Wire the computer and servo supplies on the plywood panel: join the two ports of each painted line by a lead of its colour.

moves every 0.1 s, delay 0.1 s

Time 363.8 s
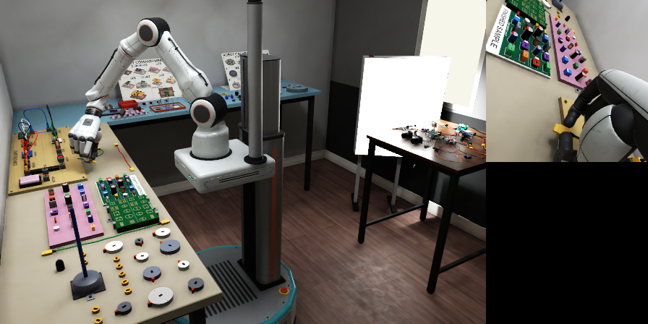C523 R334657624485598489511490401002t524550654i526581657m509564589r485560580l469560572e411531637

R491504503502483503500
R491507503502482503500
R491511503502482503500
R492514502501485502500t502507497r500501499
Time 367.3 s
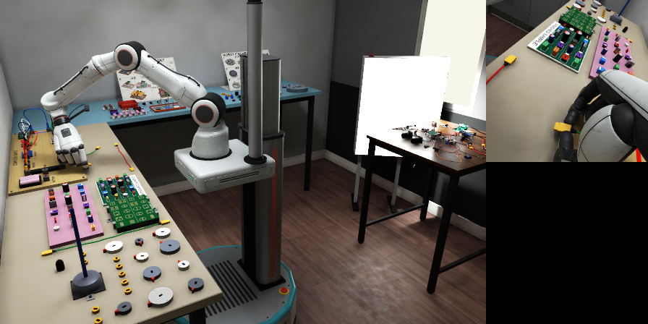C523 R329663626513598515546507411000t524551653i526582656m509564589r485561579l469559572e391550630

R501476501498500502500
R497467505496501506500
R493467509494501510500
R488473516492501513500
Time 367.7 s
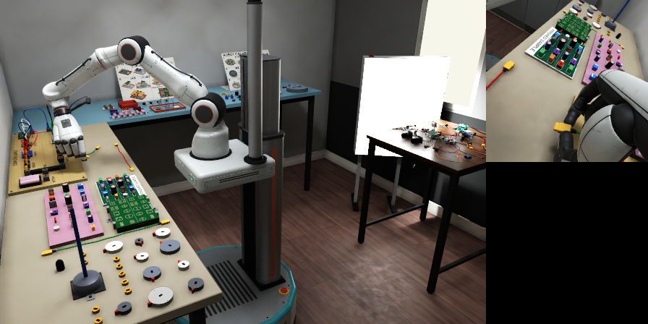C523 R325649628501600507544506410000t524551653i526582656m509564589r485561579l469559572e397543631

R483480521491501514500
R481487523491501514500
R480490523491501515500
R480493523491502516500
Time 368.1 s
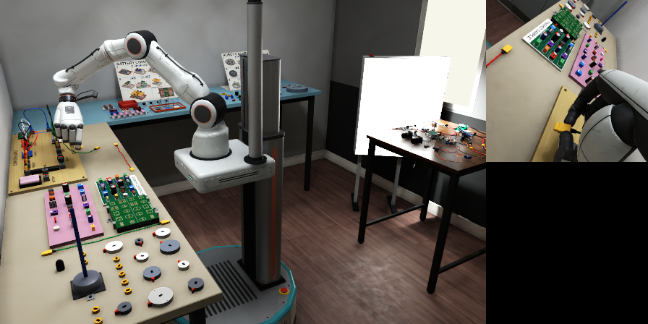C523 R316644636483598495542503409000t524551653i526582656m509564589r485561579l469559572e401541639

R479494523491502516500
R479495524492502516500
R479496524492502516500
R479497523492502516500
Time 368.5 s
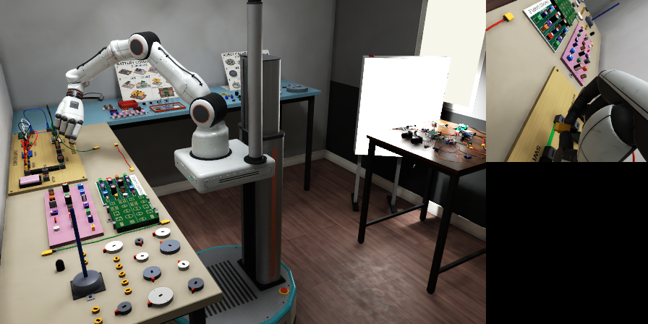C523 R305642646460590482539499408000t524551653i526582656m509564589r485561579l469559572e401544647

R479498522492502516500
R480499522493502516500
R480499523493502517500
R480500522493502517500
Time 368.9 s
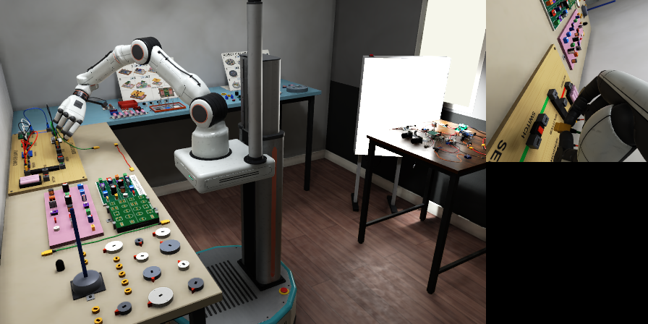C523 R293641657438573472537497407000t524551653i526581656m509564589r485561579l469559572e400551655

R479502522493502517500
R478504522493503517500
R479508521493503516500
R483515517494503513500
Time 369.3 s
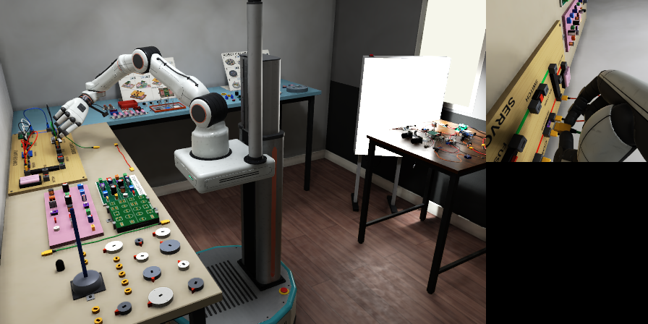C523 R283642665423556468536495407000t524551653i526581656m509564589r485561579l469559572e397562663

R489521511496502509500
R495521505498501505500
R499517501500501503500i503483490
R501509499
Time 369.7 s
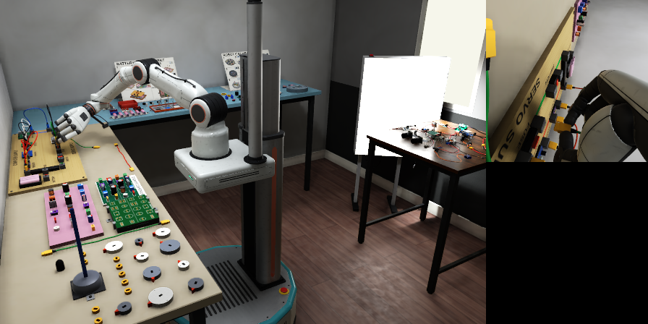C523 R280651668418547467535494406000t524551653i526581656m509564589r485561579l469559572e395572667

hold
R501499499500500500500
hold
hold
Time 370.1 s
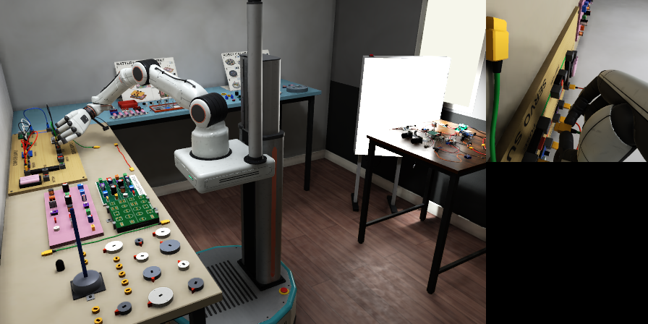C523 R280651668418547467534494406000t524551653i526581656m509564589r485561579l469559572e395572667

R501498500
hold
R499500499500499500500
R496503497501497500500
R496504497501497500500
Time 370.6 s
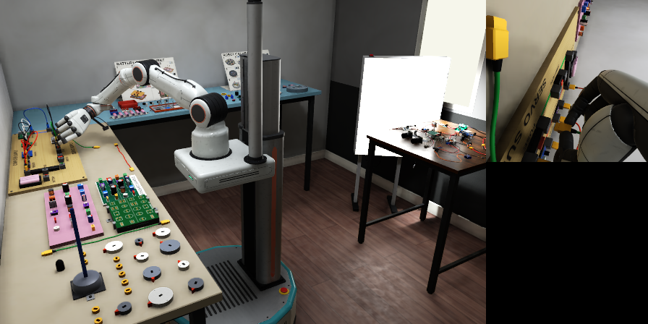C523 R279651668418547466535494407000t524551653i526581656m509564589r485561579l469559572e394575667

R499503498
R501503499
R502504499
R501503500
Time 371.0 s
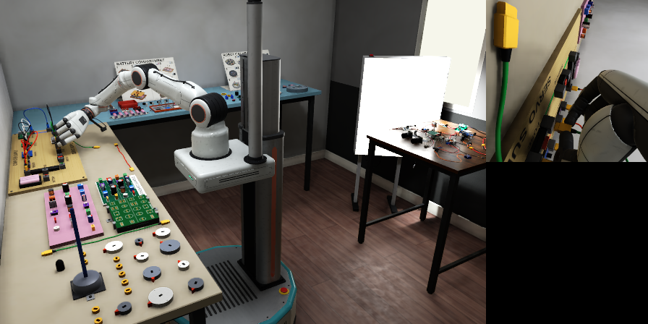C523 R278653667419547465537495407000t524551653i526581656m509564589r485561579l469559572e393577667

R501501500
hold
hold
R501501500500499500500
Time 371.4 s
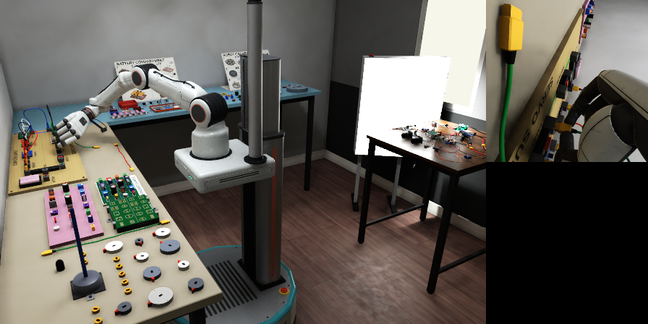C523 R278654667419547465537495407000t524551653i526582656m509564589r485561579l469559572e393577667

R500502500
R500503500
R500503499t504515494
hold
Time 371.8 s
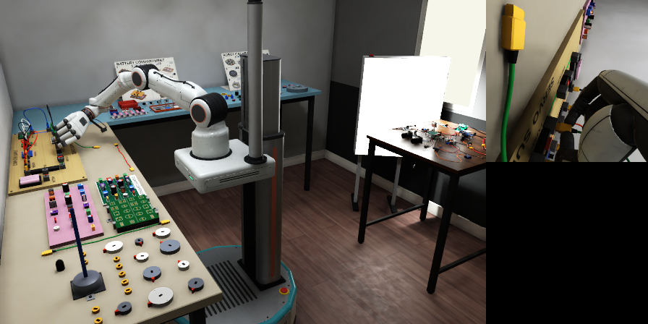C523 R278654667419547465538496407000t523552653i526582656m509564589r485561579l469559572e393577667

hold
R498503499
hold
R500504499
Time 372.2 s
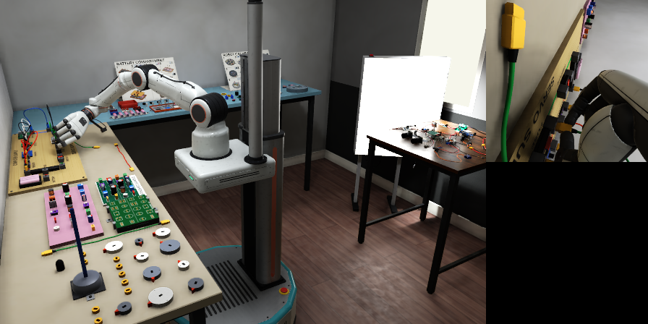C523 R278654667419547465538496407000t523552653i526582656m509564589r485561579l469559572e393578667

R502504500
R501504499
R498504498
R500504499
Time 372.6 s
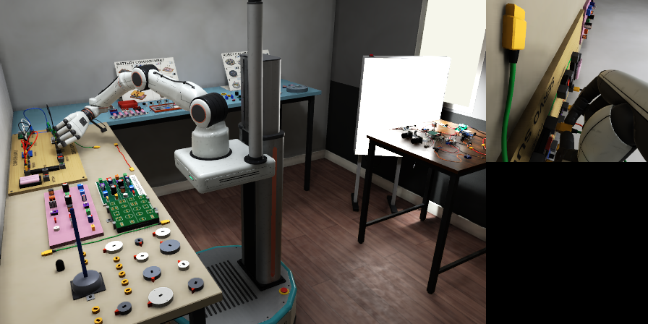C523 R278654667419547465538496408000t523552653i526582656m509564589r485561579l469559572e393578667

R502504500
R501505499
R498505499
R500505499
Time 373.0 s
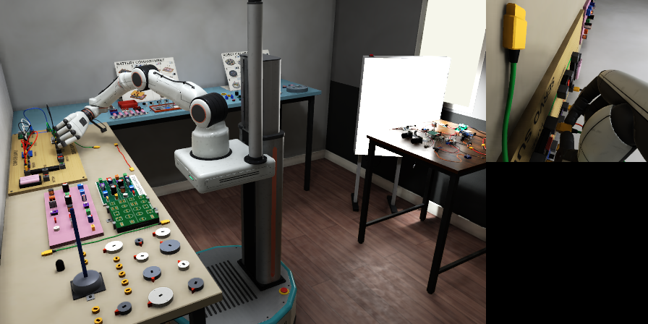C523 R278654667419547465538496408000t523552653i526582656m509564589r485561579l469559572e393579667

R502505500
hold
R500505499
hold
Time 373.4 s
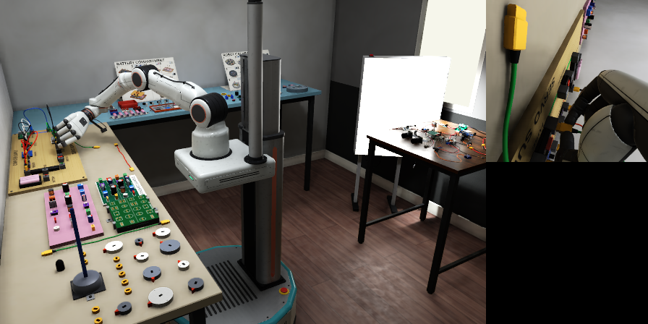C523 R278654667419547464538495408000t523552653i526582656m509564589r485561579l469559572e393578667

hold
R498505499
R498505498
R500505499
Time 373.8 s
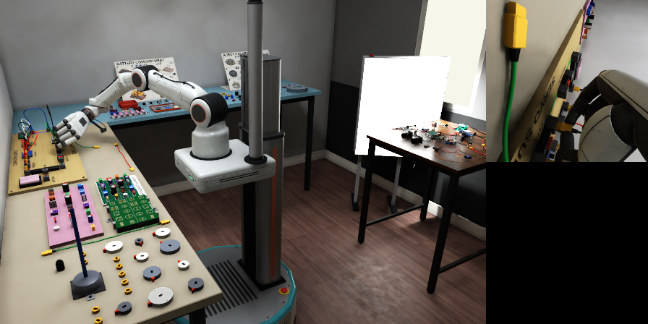C523 R278654667419547465538496408000t523551653i526582656m509564589r485561579l469559572e393579667

R502505500
R500505499
R498506498
R500506499
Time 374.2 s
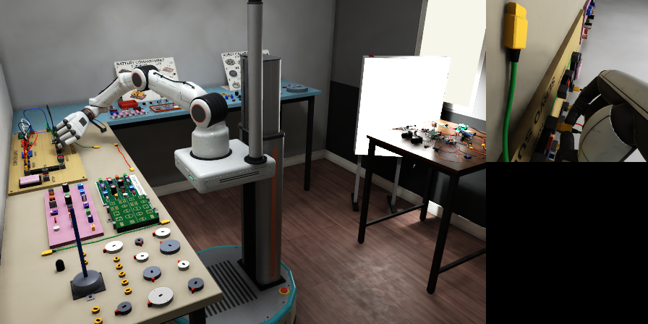C523 R278654667419547465538496408000t523551653i526582655m509564589r485561579l469559572e393579667

R502506500
R500506499
R498506498
R500506499
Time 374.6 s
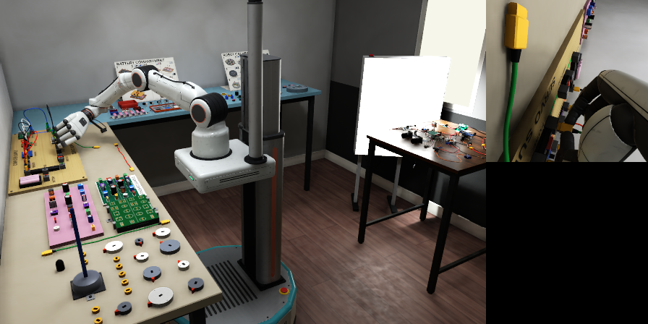C523 R278655667419547465538496408000t523551653i526582655m509564589r485561579l469559572e393579667

R502506500
hold
R500506499t506515494
hold
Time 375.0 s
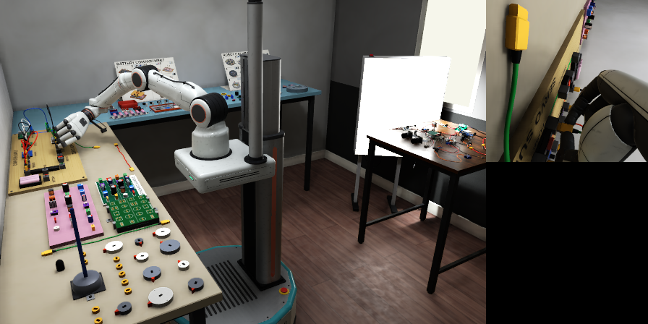C523 R278655667419547465538496408000t523551653i526582655m509564589r485561579l469559572e393579667

hold
R498506499
R498506498
R500507499
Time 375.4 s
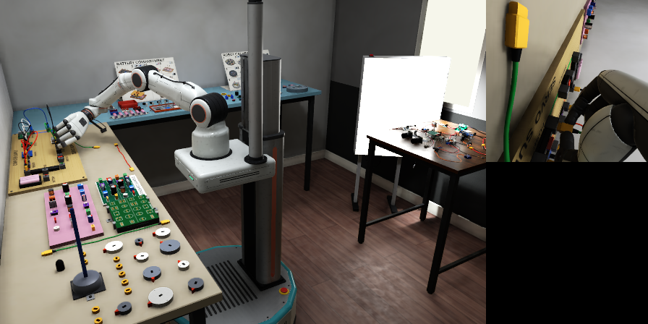C523 R278655667419547465538496408000t523551653i526582655m509564589r485561579l469559572e393579667

R502507500
R500507499
R497503498
R500502499
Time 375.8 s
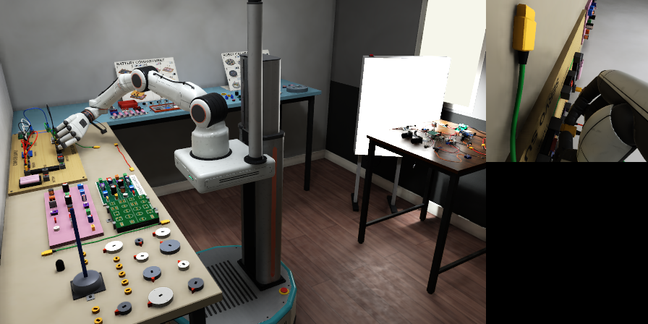C523 R278656667419547465538495408001t525551654i526581655m509564589r485561579l469559572e392579667

R502502500i503484492
R500502499
R498503498
R500503499
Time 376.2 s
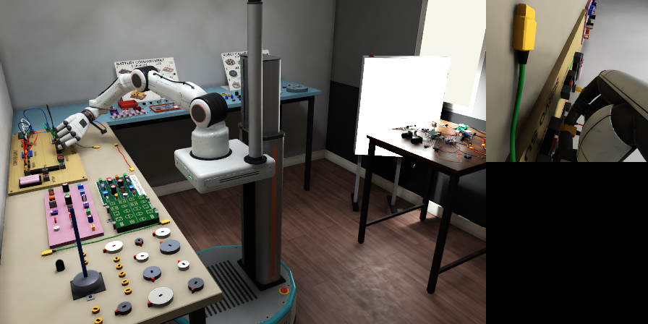C523 R278656667419547465538496408001t525551654i526581655m509564589r485561579l469559572e392579667

R502503500
R501503500
R500502499
hold
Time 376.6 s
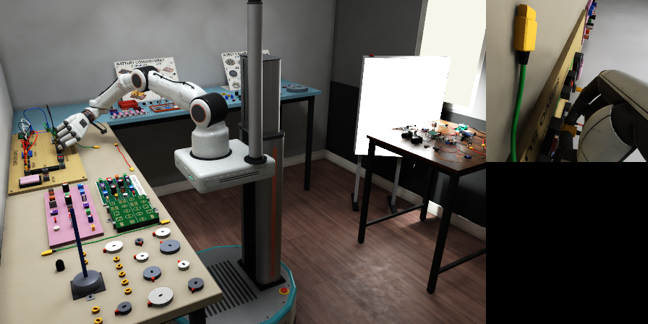C523 R278656667419547465538495408001t525551654i526581655m509564589r485561579l469559572e393579667

R499503499
hold
hold
R500501500t502512495i502488494
R501499500t501504498i501496498l500501500
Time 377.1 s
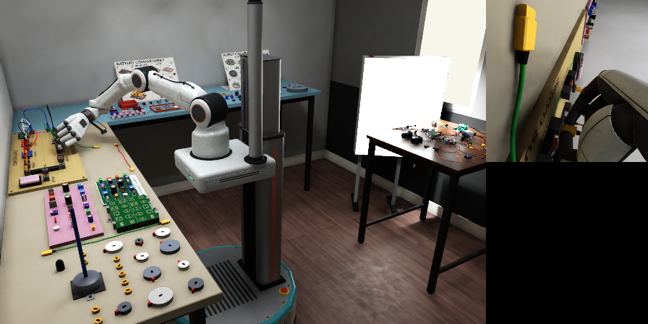C523 R278656667419547465538495408001t525551654i526581655m509564589r485561579l469559572e393579667

Rt500499500i500501500l500500501
R501499500t500499500l500499500
Rt500499500l501499500
Rl501500500
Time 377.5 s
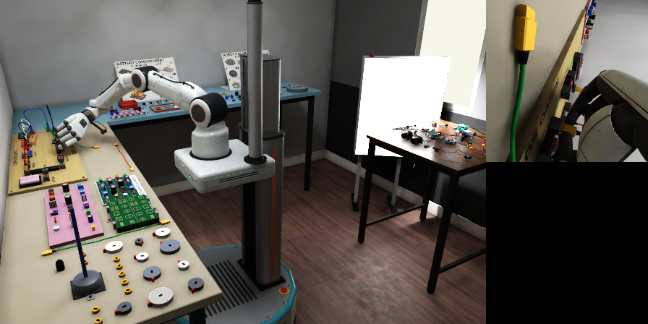C523 R278656667419547464538495408004t525549654i526584656m509564589r485561579l468559572e393579667

hold
hold
R500498499501503499500t500499499i500500499
R501497499502506499500i500501499
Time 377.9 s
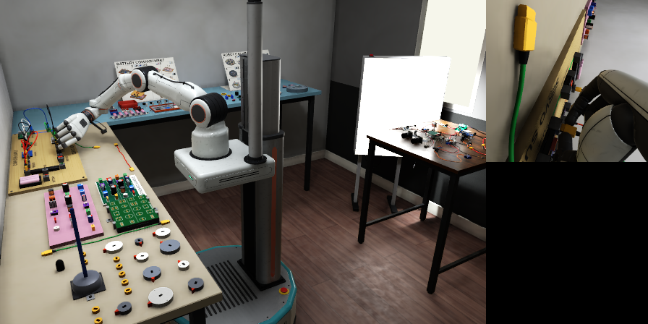C523 R278656667419547465537495407004t525549654i526583656m509564589r485561579l468559572e393578667

R501493499503508499500
R502489499504510498500
R502486498503509498500
R502486498503507499500r501500500l499500500
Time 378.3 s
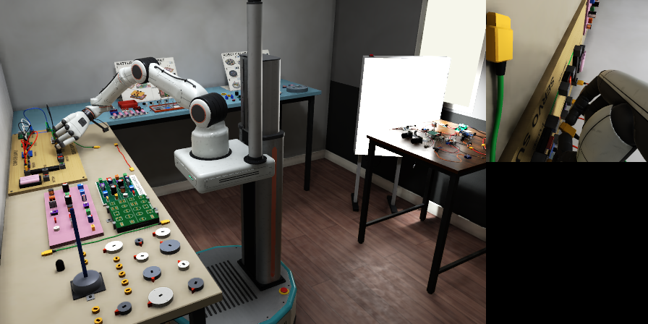C523 R278653668416550478525499403006t525547653i526585655m509564589r485561579l468559572e396564663

R501492499502504499500t500500501i500499501l499500500
R501496499l501500500
Rr499500500l501500500
Rt499503501i500499501m500498517r500496515l502496512
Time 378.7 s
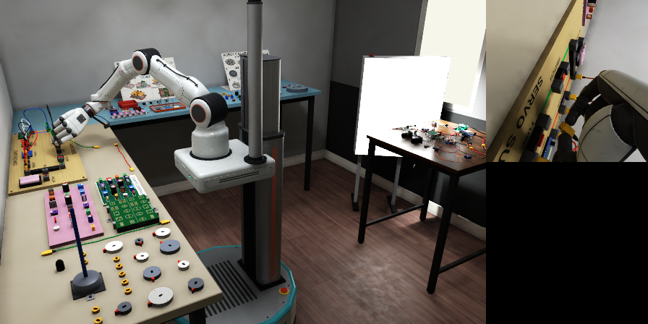C523 R278651668416552483520500402006t525547654i525584656m509564589r486561579l468559572e397560662

Rt500503499i500498499m500498516r500496514l502496512
Rt501510496i502492496m500499509r500498508l502498507
Rt502515492i503486492m500500496r500501496l501501497
Rt502516492i503485492m500500495r500500496l501501496
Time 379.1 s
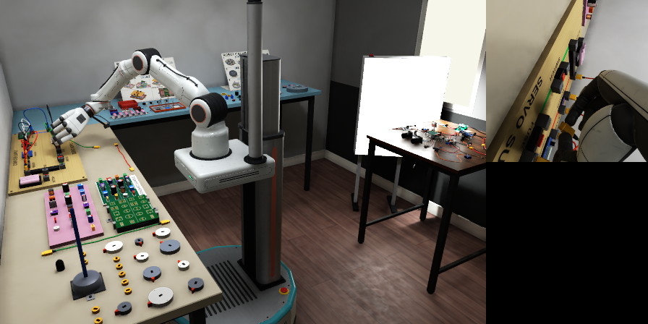C523 R278651668416552483520500402001t525550654i526583655m509562603r486557591l470555583e397561662

Rt502516493i502485493m500500496r500500496l501501496
Rm500500496r499501496l501501497
Rm500500496l500501497
R501500500m500500496r500501496l500501497
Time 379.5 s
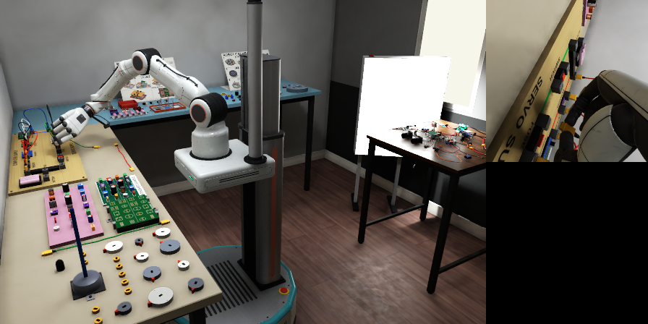C523 R278651668416552483520500402000t524551654i526582655m509562595r486558585l470557577e397561662

Rm500500496r500501496l500501497
hold
R501499499m500501497r499501497l500501498
hold
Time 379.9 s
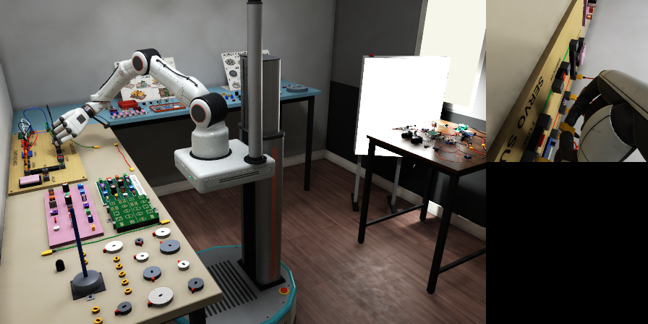C523 R278651668416552483520500402000t524551654i526582655m509563590r485559580l469559573e397561662

Rm500502498r500502498l500501499
hold
R502498499
R510494497500499499500
R518490495500498497500
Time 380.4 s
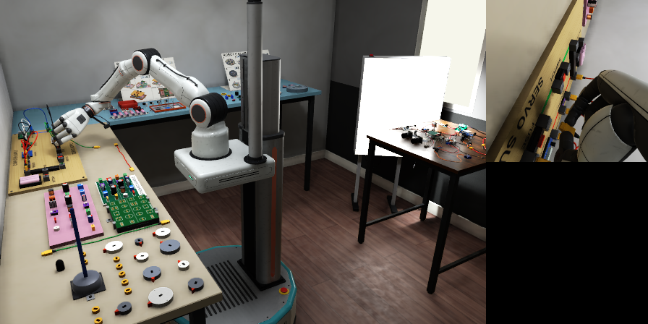C523 R280650667417553482521500402001t524551654i526582655m509564589r486561579l469559572e398559662

R526485492501497494500
R530484489502496490500
R531487485502494486500
R530494482502493485500
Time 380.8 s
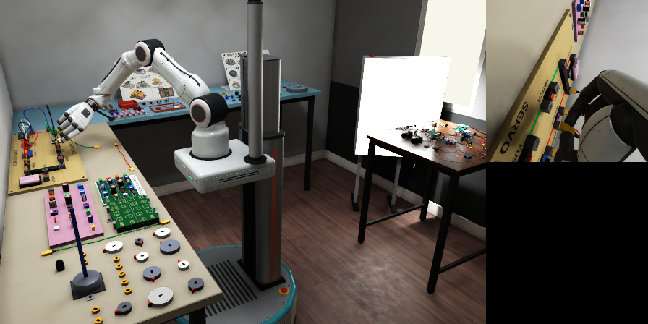C523 R293645662427565479527499404001t524551654i526582655m509564589r486561579l469559572e403549658

R529499478504492485500
R530502475505491485500
R528503473506491485500t504515493
R527504472506492485500
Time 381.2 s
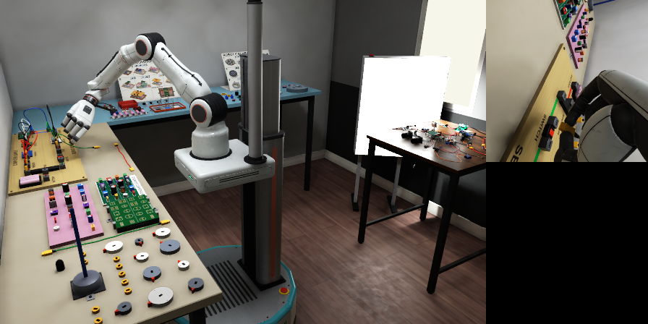C523 R307647652445581478538500408001t524551654i526582655m509564589r486561579l469559572e405543652

R527507472506492485500
R527511475506491486500
R523519480506492486500
R519525487505493487500
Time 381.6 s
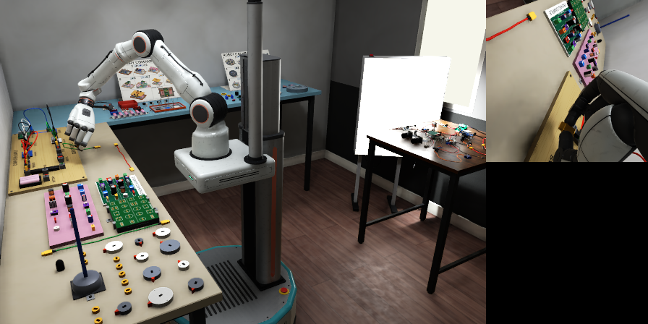C523 R318655642465592481549500413001t524551654i526582655m509564589r486561579l469559572e403542646

R513528493504495491500
R507526497502497495500
R504521499501498497500
R502516500501499498500t503512495i502489495
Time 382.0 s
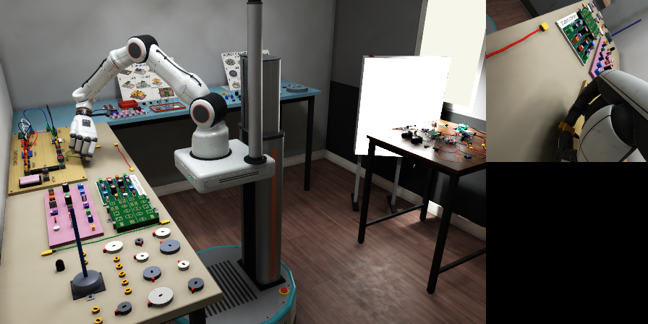C523 R321665641473595482552499415001t524551654i526582655m509564589r486561579l469559572e398547646

R501508499t501504498i501496498
R501501499501500499500t500499500i500501500
R499500499504502495500t500499500
R498500498508503491500
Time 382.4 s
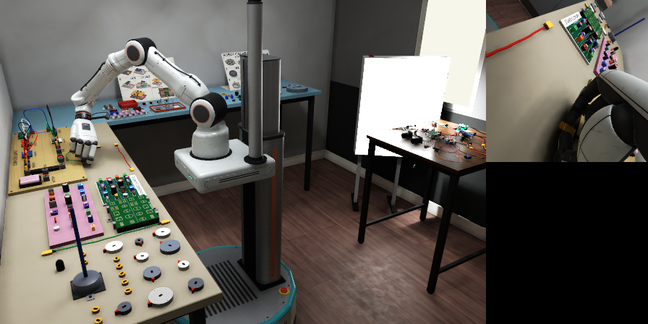C523 R321667642477596486552500414003t524549654i526583655m509564589r486561579l469559572e396549645

R497499497511503489500
R497499497512504488500
R497498497511504488500
R498498497511504488500
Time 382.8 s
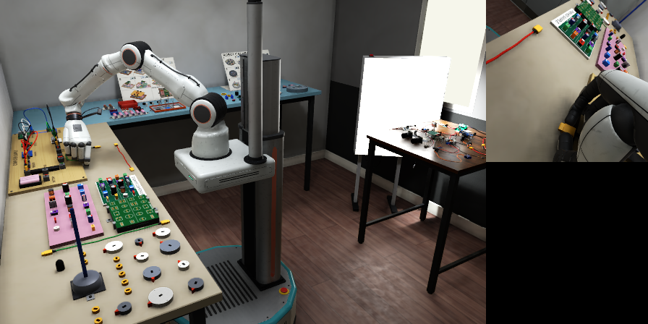C523 R321667641496600504547506412004t524548654i526583655m509564589r486561579l469559572e392553640

R498498498511504489500
R498498498510503490500t500502500
R499498498506502493500
R500499499502501498500
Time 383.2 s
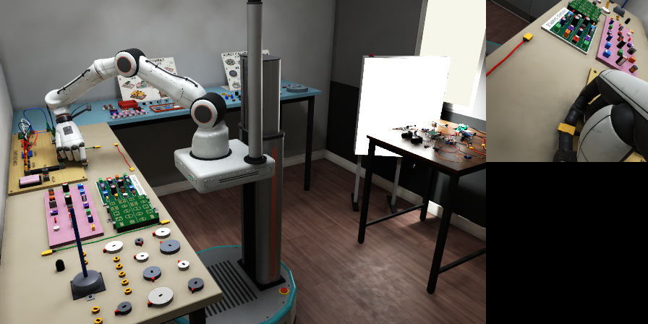C523 R320666641510598516544510411004t524549654i526583655m509564589r486561579l469559572e387559637

Rt500502499
hold
Rt500502500i499501501m500498508r500498507l501497506
R502499500499500502500t501507497i501495498m499498514r500497512l501496510
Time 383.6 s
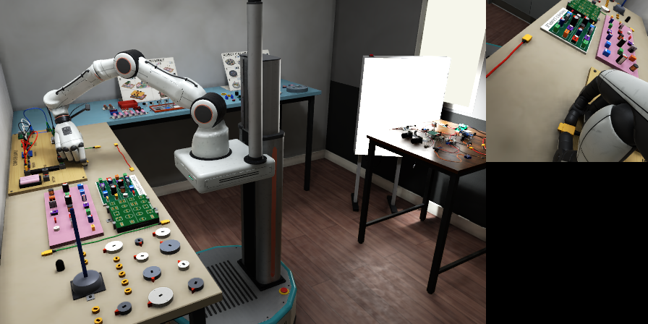C523 R320666641509598516544511411003t524549654i526584656m509563591r486560581l469559574e387559637

R504500501498500505500t502513495i502489495m500499508r500498507l501498506
R505500502497499507500t502517492i503484492m500501498r499501498l501501499
R506500503497499508500t501512495i502488494m500500497r500500497l501501498
R504499502498500506500t501505498i501495498m500499500r500499500
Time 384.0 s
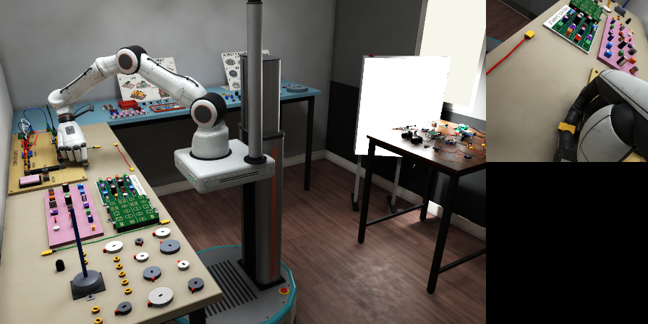C523 R321667642500599512544511411000t524552653i526582655m509563596r486559586l470557578e391553638

R503499501499500502500t500499500i500501500m500500503r500500503l500499502
Rt500498500i500502500m500500503r500500503
Rt500498500i500502500l500499502
Rt501498499i500503500
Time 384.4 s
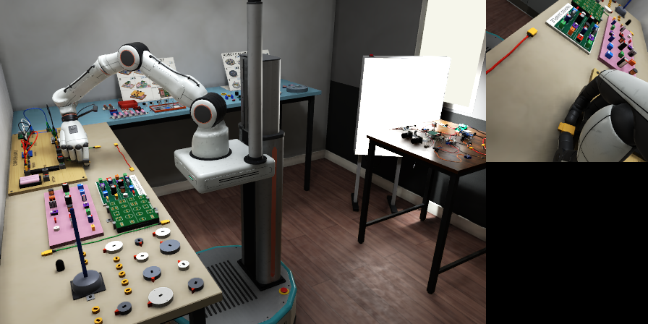C523 R321667642498599511544511411003t524549654i526584655m509562600r486558589l469556580e392552638

hold
R501499499t500499500
hold
Ri499501501
hold
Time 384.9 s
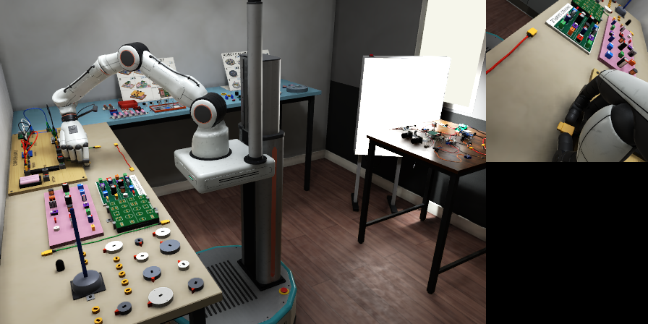C523 R321667642498599511544511411006t525547654i526586655m509562600r486558589l469555581e392552638

R500499499501500498500
R498499498502500496500
R496499497503501494500
R496499497503501493500
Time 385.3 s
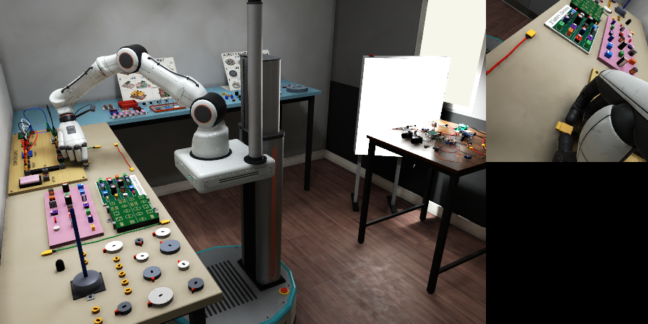C523 R320667641506599514544510411006t525547654i525587656m509562600r486558589l469555581e389556638

R498499498502501495500m500500502r500500501l500500501
hold
hold
Rt500500501m500500504r500499504l501500503
R501499500500500500500t500504501i500496501
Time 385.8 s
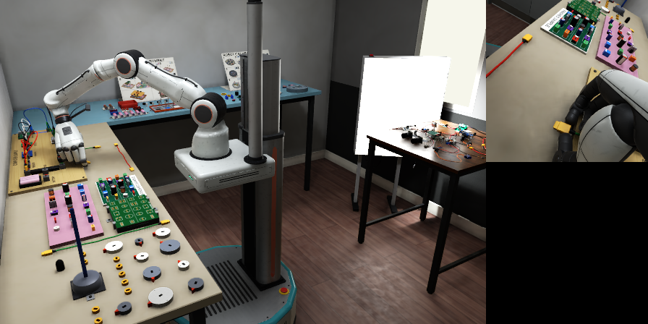C523 R320667641509598515544510411006t525547654i525587656m509562602r486558590l469555582e387559637

hold
Rt500504500i500495500
R501496500t500501498i500497498
R502494500t501508496i502491495m500500496r500501496l500501497
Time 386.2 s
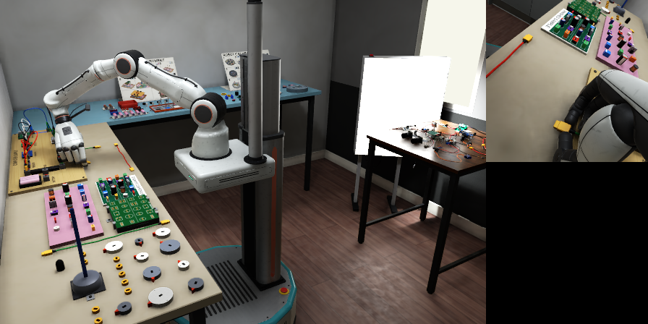C523 R321666641509598515545510411002t525550655i525584657m509562605r486557594l470555585e387559637

R502490500t502514493i503486492m500499495r500500496l501500496
R502489500t501512495i502489494r500500496l501501496
R502492500t501507498i501493497m500500495r500500496l501501496
Rt501506498m500500495r500500496
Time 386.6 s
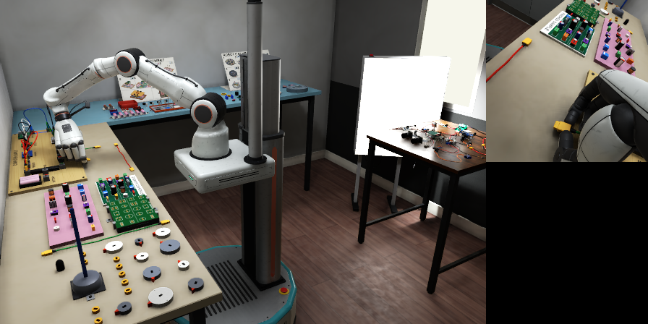C523 R321663642509598515544510411000t524552653i526583656m509561600r486557590l470556580e388557637

Rr500500496l501501497
Rm500500496r499501496l500501497
R501497500m500500496r499501496l500501497
R501488500500500501500
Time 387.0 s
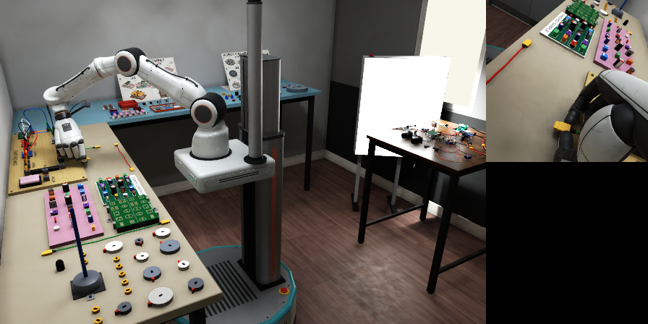C523 R321663642509598515544510411000t524551654i526583656m509561594r486558584l470558576e388557637

R501478501498500503500m500501497r500501497l500501497
R499470503496500507500
R497468506494500511500t501507497i501492496m500502498r500502498l500501498
R492472510492501514500t501509496i501490495m500502498
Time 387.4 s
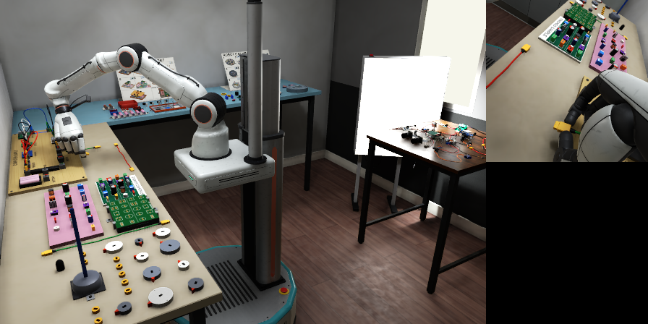C523 R320653642501599512544510411000t524551654i526583656m509562591r486559581l469559573e394549638

R488480512491501515500t502511495i502489494r499502499
R486487514491500515500t502512495i503487494r499502499
R484491515492500515500t502508497i502491496m500500499r499502498l500500499
R483493515492501515500t501506498i501493497
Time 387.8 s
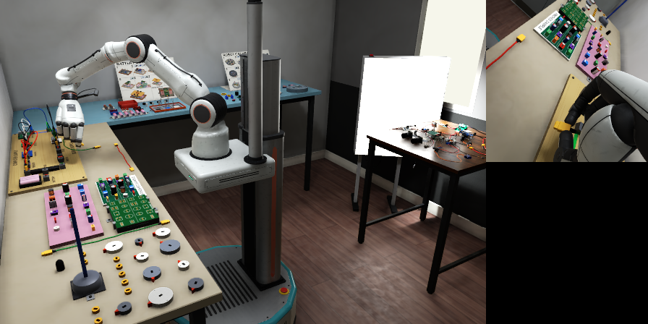C523 R313645647479598498541507409000t525552653i526583656m509564589r485561580l469560572e399545643

R483493515492501516500
R484494515492501516500t501508497i501491496
R483495515492501516500t501510496i502490495
R483497515493501516500t501512495i502488494l501500501
